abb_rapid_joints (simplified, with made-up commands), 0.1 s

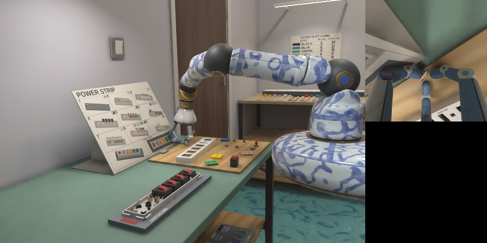R joints -22 76 -68 78 78 70 105, 632 -116 9, 11 4 -99, -92 -38 -12, 19, tips 0 -18 133, 16 8 132, -15 9 132. Torso joints 499. Base. Camera 10 1021 348, 47 -86 -19, -88 -47 -4
MoveAbsJ [-21.9,76.3,-68.2,77.9,78.0,70.2,105.1], v10, fine, tool0;
g_MoveTo 19.3;
Set_thumb [0.0,-17.8,132.9];
Set_index [15.6,8.5,132.2];
Set_middle [-15.0,8.9,132.1];
Set_torso [498.7];
Set_base [0.0,0.0,0.0];

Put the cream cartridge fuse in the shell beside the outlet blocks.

MoveAbsJ [-21.9,76.4,-68.1,77.8,78.1,70.2,105.2], v10, fine, tool0;
g_MoveTo 13.7;
Set_thumb [0.0,-13.3,132.9];
Set_index [12.6,7.0,133.2];
Set_middle [-12.0,7.4,133.1];
Set_base [0.2,-0.1,0.0];
